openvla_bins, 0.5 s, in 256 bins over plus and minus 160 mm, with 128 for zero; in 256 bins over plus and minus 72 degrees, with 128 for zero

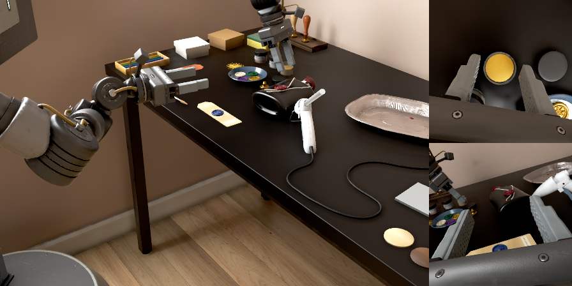R -42 -153 1260, 92 -21 33, 40 45 -80, 70. L 209 -231 1577, 32 91 26, -60 41 -69, 49. Camera 614, -2 -87 -50

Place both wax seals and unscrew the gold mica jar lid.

128 128 128 128 128 128 161 114 86 100 128 127 128 137
